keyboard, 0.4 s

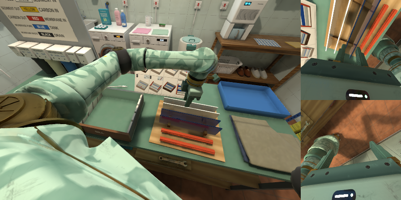R 528 423 -225, 0 100 0, 80 0 -60, 110. L 176 392 333, -1 100 0, -10 0 -100, 31. Base. Head 37 49. Camera 586, 0 75 66, 100 0 0

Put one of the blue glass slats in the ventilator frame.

L> d38 f68 s1 e7 x7
